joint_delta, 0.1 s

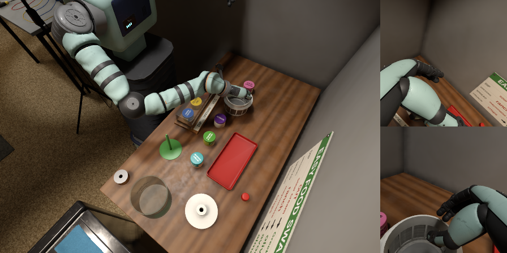R joints 53 25 -59 83 39 -48 94, 556 43 119, 8 58 -81, 99 3 12, 27, tips 13 20 104, 18 59 105, 3 59 105. L joints 121 46 -73 116 108 -110 -144, 432 -29 512, 57 -65 -51, -57 -76 32, 81, tips 13 10 103, 18 -89 104, 3 -89 105. Torso joints 354. Camera 667 -538 778, -29 43 -86, 86 51 -4

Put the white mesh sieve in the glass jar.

R507520492521530509477501t500500500i500500500m500500500
